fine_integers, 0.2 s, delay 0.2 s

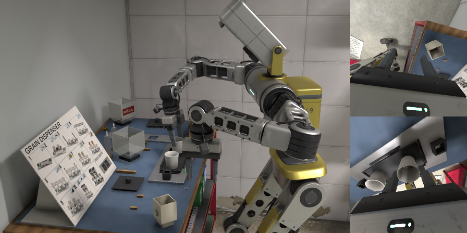R 386 -157 872, -15 8 -99, -50 -86 0, 54. L 344 370 977, 0 0 -100, 96 -27 0, 66. Base. Camera 484 1582 1628, -5 -94 -35, -100 6 -3
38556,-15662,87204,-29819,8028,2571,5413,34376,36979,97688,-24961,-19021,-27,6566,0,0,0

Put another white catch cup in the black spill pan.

38591,-15633,86567,-29787,8031,2551,4413,34364,36963,97694,-24958,-19026,-39,6566,-5,-1,-3
